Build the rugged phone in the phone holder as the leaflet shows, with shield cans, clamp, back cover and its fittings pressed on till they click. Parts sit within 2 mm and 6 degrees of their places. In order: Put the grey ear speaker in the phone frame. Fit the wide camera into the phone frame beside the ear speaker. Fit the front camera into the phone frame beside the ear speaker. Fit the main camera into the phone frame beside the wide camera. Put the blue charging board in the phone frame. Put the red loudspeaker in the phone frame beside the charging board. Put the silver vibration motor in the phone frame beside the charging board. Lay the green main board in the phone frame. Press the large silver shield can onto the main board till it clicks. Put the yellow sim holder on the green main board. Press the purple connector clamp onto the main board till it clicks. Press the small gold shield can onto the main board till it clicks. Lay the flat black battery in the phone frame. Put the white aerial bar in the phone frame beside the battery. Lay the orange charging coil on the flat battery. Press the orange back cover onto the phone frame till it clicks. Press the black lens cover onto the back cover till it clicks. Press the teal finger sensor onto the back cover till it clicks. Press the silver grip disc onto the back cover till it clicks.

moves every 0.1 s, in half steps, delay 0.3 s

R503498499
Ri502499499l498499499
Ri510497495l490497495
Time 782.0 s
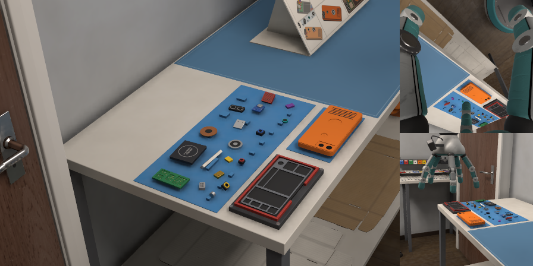C535 R641658590500600500431500427158t500410647i585472647m553573647r447573647l415472647e668529517

Ri519494489l481494489
Ri518494489l482494489
Ri516495489l484495489
Ri512496491l488496491
hold
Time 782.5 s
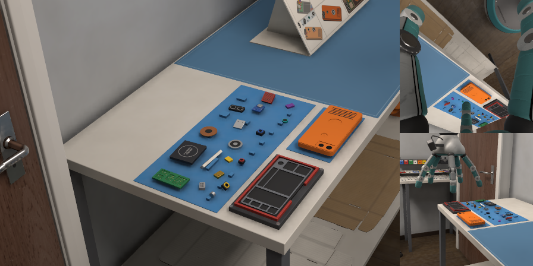C535 R641658590500600500431500427158t500410647i598468640m553573647r447573647l402468640e668529517

hold
R499500497
R485504495500496500500t500504500m498497500r502497500
R463510494500488500500t500507500m496494500r504494500
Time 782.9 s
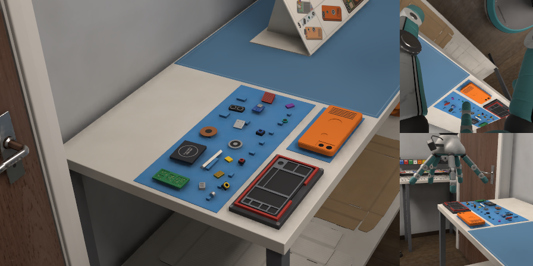C535 R641658590500600500431500427158t500410647i612463630m553573647r447573647l388463630e668529517

R432516489500480500500t500510500m494492500r506492500
R405524486500474500500t500510500m494492500r506492500
R385530483502468501500t500509500m494492500r506492500
R373534480501464503500t500507500m494492500r506492500
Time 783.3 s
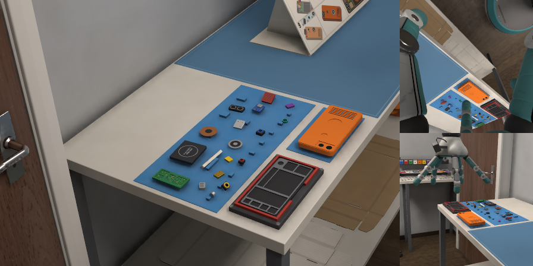C535 R635659589500600500436500423152t500416647i613463629m549568647r451568647l387463629e666530518

R368534477499462502500t500505500m494491500r506491500
R369534478499462502500t500505500m494491500r506491500
R381532481499466502500t500506500m494491500r506491500
R397526484501472503500t500507500m493491500r507491500
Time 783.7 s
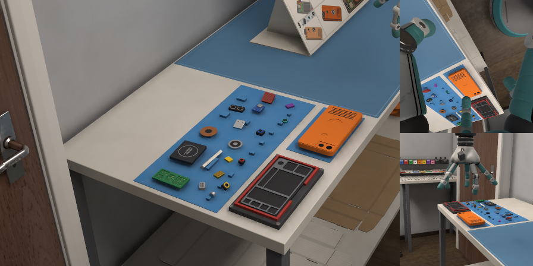C535 R609667585501600500457500410128t500427647i613463629m542558647r458558647l387463629e654535523

R426518488501478503500t500508500m493491500r507491500
R455512493499486502500t500508500m493491500r507491500
R479504497499494502500t500508500m493491500r507491500
Rt500508500m493491497r507491497
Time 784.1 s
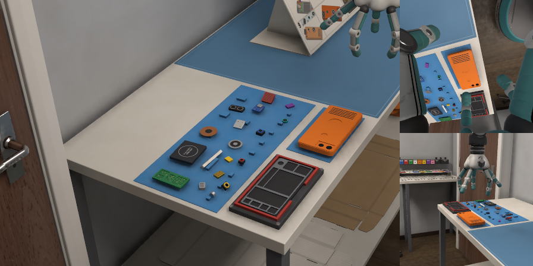C535 R583673582501600500480500402105t500435647i613463629m534547647r466547647l387463629e639544527

Rt500509500m493490493r507490493
Rt500510499m493490489r507490489
Rt500510499m494491489r506491489
Rt500511495m494492492r506492492
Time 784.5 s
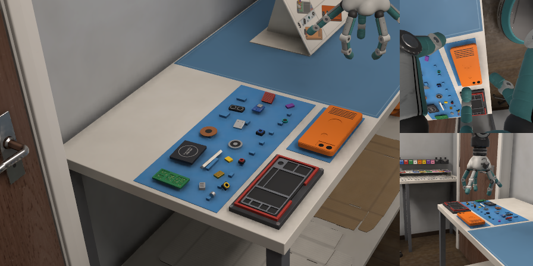C535 R579675581500600500485500401080t500445647i613463629m526536645r474536645l387463629e636546528

R504498500t500511491m494492496r506492496
R506498501t500511489m494492499r506492499
Rt500510491m497496500r503496500
Rt500510495m497496500r503496500
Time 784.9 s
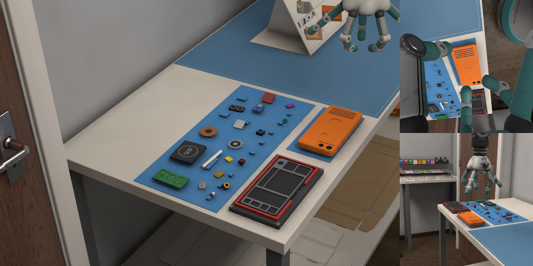C535 R579675581500600500485500401052t500458644i613463629m518524633r482524633l387463629e636546528

Rt500509498m497496500r503496500
Rt500507499
Rt500505500
Rt500506500
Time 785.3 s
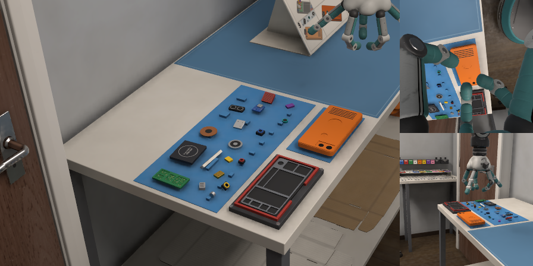C535 R579675581500600500485500401032t500472633i613463629m513518633r487518633l387463629e636546528

Rt500504498i499500501m498497498r502497498l501500501 B503502500
Rt500502500i500500499m500500499r500500499l500500499 B510508500
Rm500501500r500501500 B520515500
Rt500500501m501501501r499501501 B529522499
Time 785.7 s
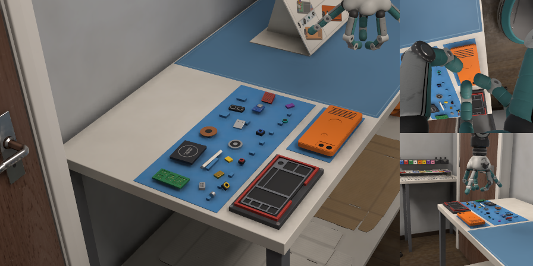C535 R579674581500600500485500401022t500480633i613463629m511515633r489515633l387463629e636546528

B537528499
Ri502499498l498499498 B541532499
B542532500
Ri502499498l498499498 B539530500
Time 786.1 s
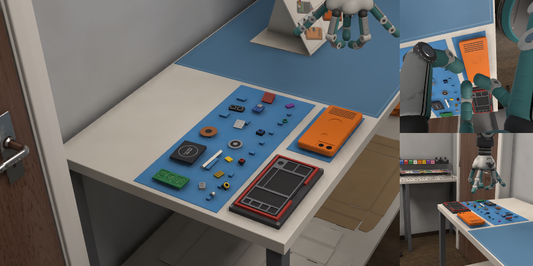C535 R567674583500600500484500401022t500481633i609464632m511515633r489515633l391464632e626546529

Ri504499496l496499496 B534526499
B526520499
B516512500
Ri503499498l497499498 B506505500
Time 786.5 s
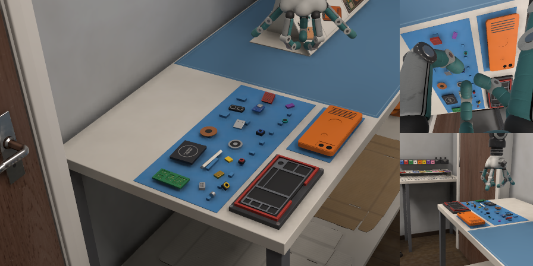C535 R544675585500600500484500401022t500481633i609464633m511515633r489515633l391464633e603546531

hold
Ri503499497l497499497
hold
hold
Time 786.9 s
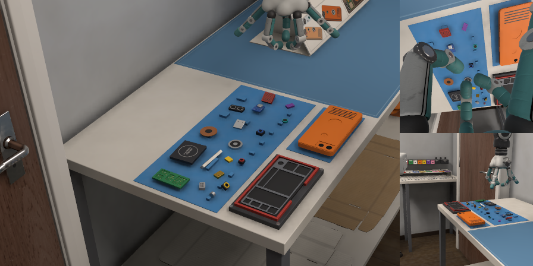C535 R537675586500600500484500401022t500481633i610464632m511515633r489515633l390464632e594546532

hold
hold
hold
R500500496500506500500
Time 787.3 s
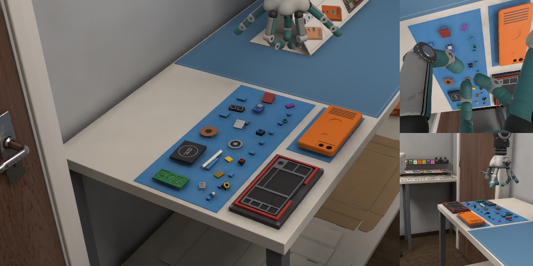C535 R537675586500600500484500401022t500481633i612463629m511515633r489515633l388463629e594546532

R494504489500516500500t500501500
R486508478502526501500
R480512467502538501500
R475516458502552501500
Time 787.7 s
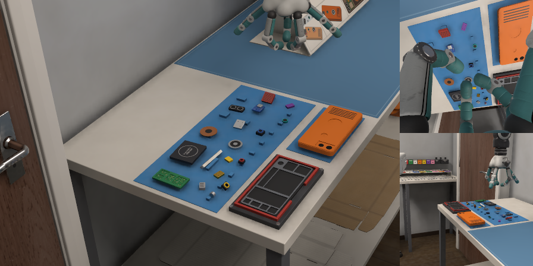C535 R537675586500600500481500402022t500481633i612463629m511515633r489515633l388463629e593546532

R470518451502562501500
R462522443502570501500
R457524439502576501500
R456526436502580501500
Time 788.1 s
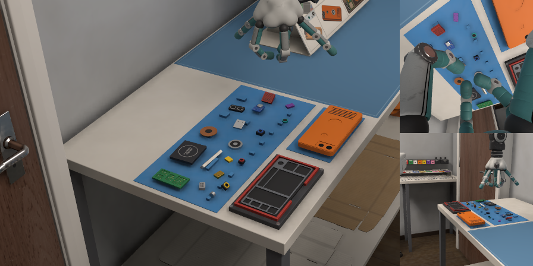C535 R531678578500600501450501414021t500482633i612463629m511515633r489515633l388463629e590547530

R458528437502580501500
R458528437501582498500
R456528436501584498500
R453530435502584501500
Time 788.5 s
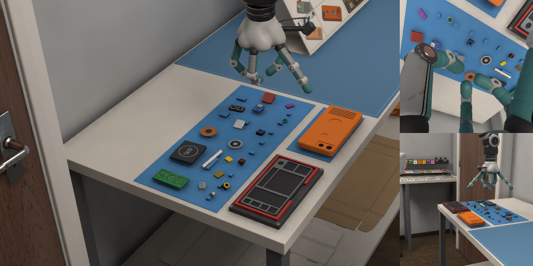C535 R521684564502600503410503456021t500482633i612463629m511515633r489515633l388463629e583550525

R455532431500586500500
R455534429501588498500
R453536430501590498500
R451536429498590499500
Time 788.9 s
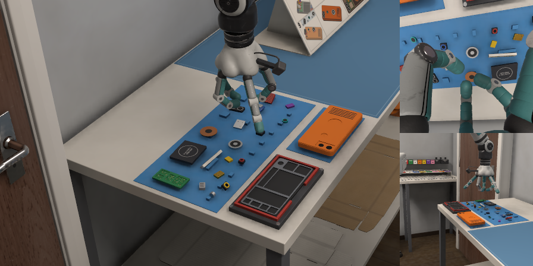C535 R510691550504600502402504518021t500482633i612463629m511515633r489515633l388463629e575555520

R455536434498586499500
R459536440498580499500
R462536443498574499500
R468534450500564500500
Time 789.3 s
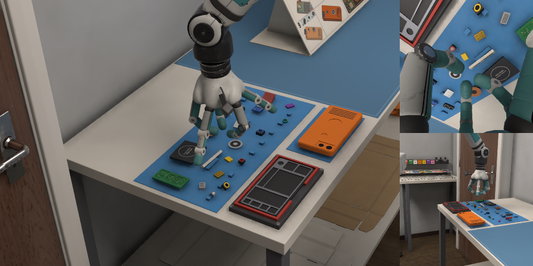C535 R499700534507600498435506576021t500482633i612463629m511515633r489515633l388463629e566564514

R473532457500554500500
R479530469497542501500
R488528479497528501500
R494522489500516500500
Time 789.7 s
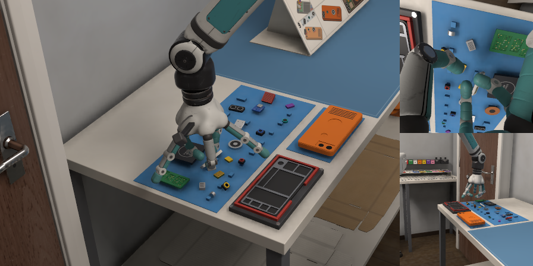C535 R491708522507600495483506598021t500482633i612463629m511515633r489515633l388463629e559574509

R500510496500508500500
R501500498
hold
hold
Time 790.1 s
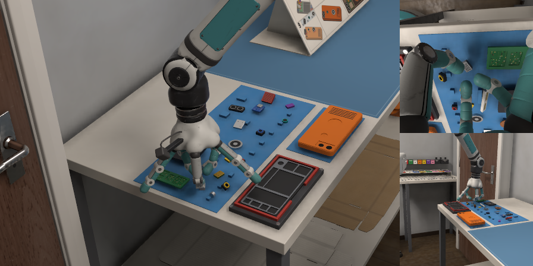C535 R487714518506600493502507600021t500482633i612463629m511515633r489515633l388463629e556580508

R505504502
R506510505500498500500
R505514504
R504512502
R503510499
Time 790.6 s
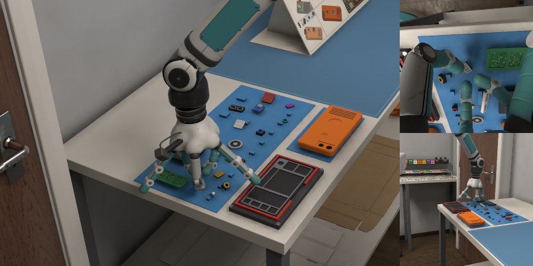C535 R487715518506600493502507600021t500482633i612463629m511515633r489515633l388463629e556581508

R503506499
R503504499
hold
hold
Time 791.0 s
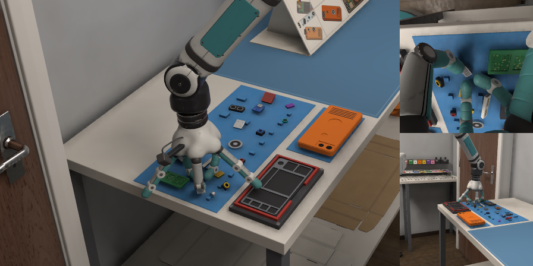C535 R488718519506600493502507600021t500482633i612463629m511515633r489515633l388463629e555583508

hold
Rt500504500m498497500r502497500
Rt500505500m497496500r503496500
Rt500505500m497496500r503496500
Rt500500499r501499500
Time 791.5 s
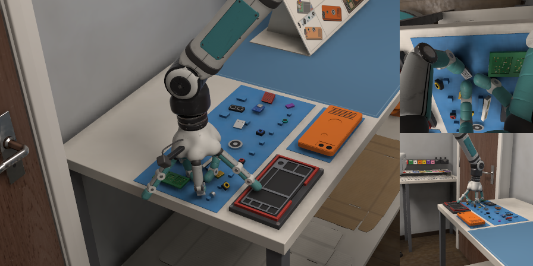C535 R488719518506600493502507600021t500482633i612463629m511515633r489515633l388463629e555584508

Rt500501498i499501501m499499498r501499498l501501501
Ri497501503l503501503
R503494499i496501503l504501503
R502488501i496501503l504501503
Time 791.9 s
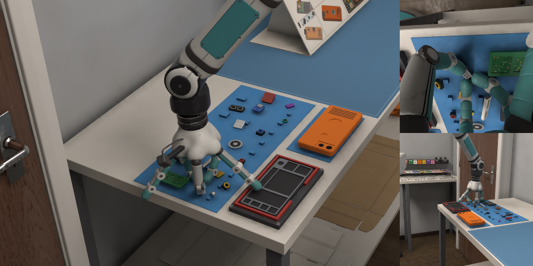C535 R488718519506600493502507600015t500485633i612463629m509512634r490513634l388463629e555583508

R511478494501490503500
R527470484501474503500
R546468466502452501500
R566474451501428503500
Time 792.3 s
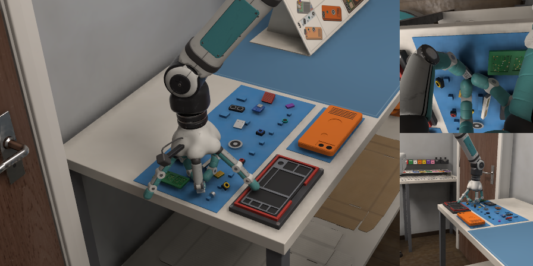C535 R488717518506600493501507600014t500485632i608465633m509512632r491513632l392465633e555583508

R579484442501414503500
R585492440501410503500
R572498447501422503500i499500501m500500501r500499500l501500501
R555502461499442502500
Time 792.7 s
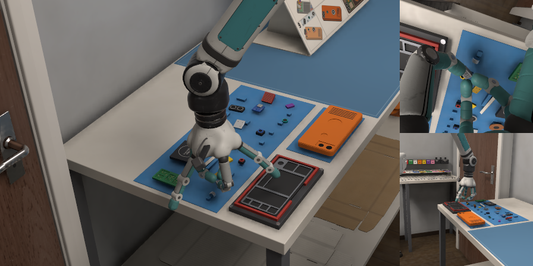C535 R499712510506600496458506591014t500485632i608465633m509512632r491513632l393465633e559572503

R532504477499464502500
R515502491t500501500m500499499
hold
hold
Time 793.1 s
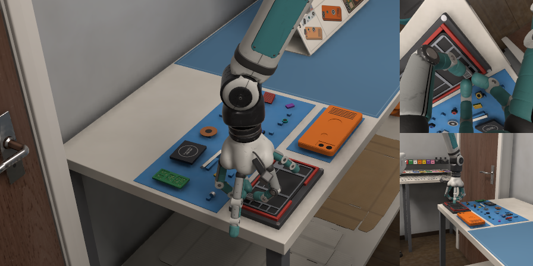C535 R513712500505600500418504557015t500485632i607465634m509513633r491513633l393465634e563563496

hold
R504504500498500504500
R507510499499498506500
R506510501500498504500
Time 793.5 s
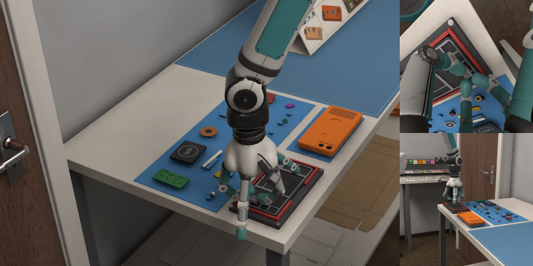C535 R514712499504600500416504555014t500485633i607465634m509512633r491512633l393465634e564562495

R501508503
hold
hold
R502498501
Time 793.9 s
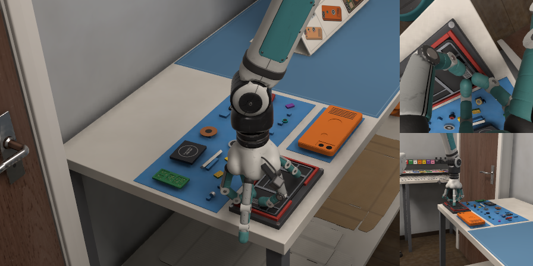C535 R514714499502600500416501554014t500485633i607465634m509512633r491512633l393465634e563562496

hold
Rm499500500
hold
Rt500499500m501500500r500501500
Rm501501500
Rt500498500r499501500
Rt500497500i502499498m502503500r498503500l498499498
Rt500497500i504499497m501502500l496499497
Ri505499496r499502500l495499496
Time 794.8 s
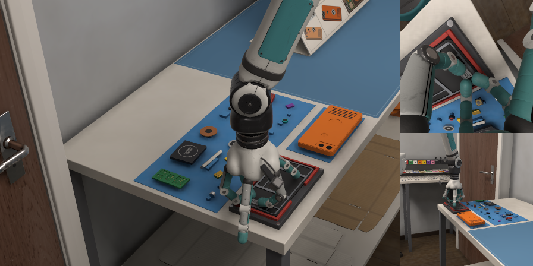C535 R514715499501600500416501554016t500484633i607465634m510513633r490513633l393465634e563563496

Rm500501500l496499497
R502490501i502500498
R501484503
R493480515
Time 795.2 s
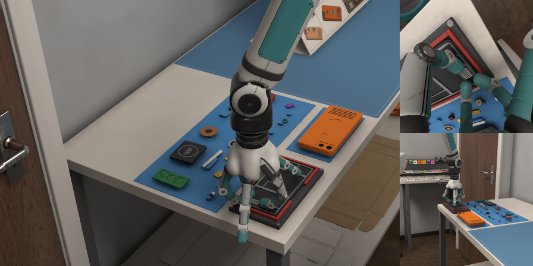C535 R514715499501600500416501554021t500481633i611464631m511515633r489515633l389464631e563563496

R480478528
R466484546
R462492555500498500500
R465498548
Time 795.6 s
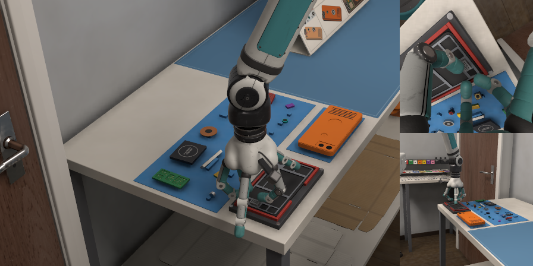C535 R512712501501600500416501554022t500481633i612464630m511515633r489515633l388463630e564562497

R475500535
R489500519
hold
hold
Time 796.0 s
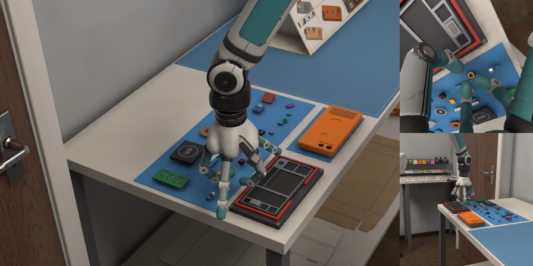C535 R504711512502600499415502553022t500481633i612464629m511515633r489515633l388463630e563565502

hold
Rm495494501
hold
Rm496494501
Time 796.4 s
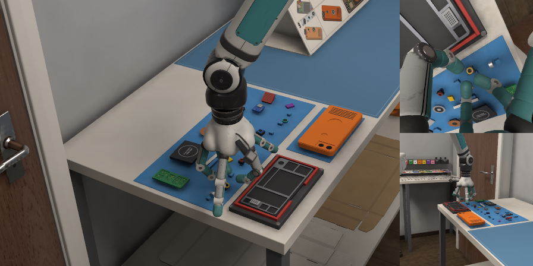C535 R503711513501600500415501553022t500481633i612464629m511515633r489515633l388463630e562566503

Rm499499503
Rm501501504
Rm502502505
Rm502503505
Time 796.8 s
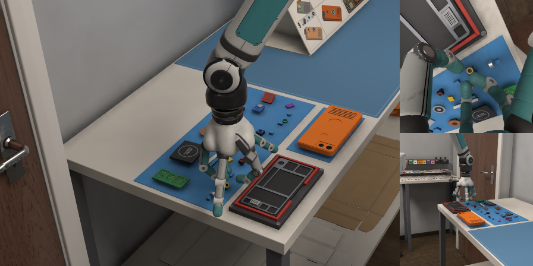C535 R503711513501600500415501553017t500481633i612464629m507510634r489515633l388463630e562566503

Rm502503504
Rm503503504
Rm503504504
Rm503504504
Rm502503503
R502500501
R502508501501500503500
R502516501
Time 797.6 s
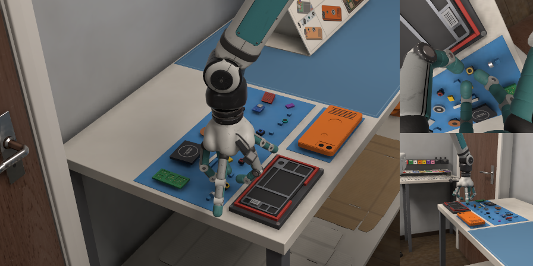C535 R503711513501600500415501553023t500481633i612464629m512517645r489515633l388463630e562566503

R503518499
R503514499499500502500
R506506505
R512500512
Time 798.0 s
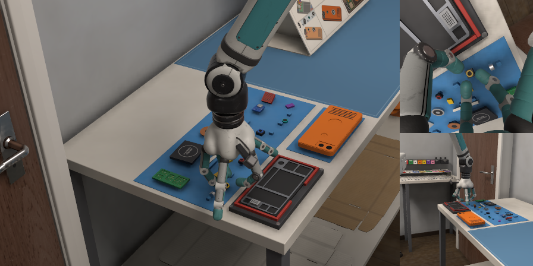C535 R503714514500600500415500553024t500481633i612464629m513518646r489515633l388463630e561567504

R514498513
R512498512
R511498514
R509496513
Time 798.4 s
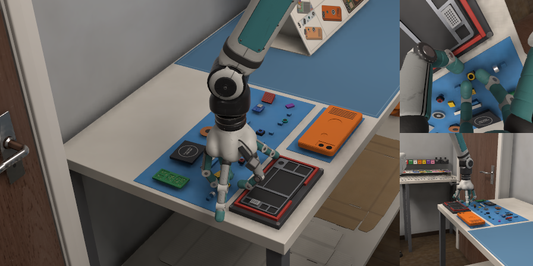C535 R504715515500600500415500553024t500481633i612464629m513518646r489515633l388463630e561568504

R506492505
R503488499
R503484499
R502484501
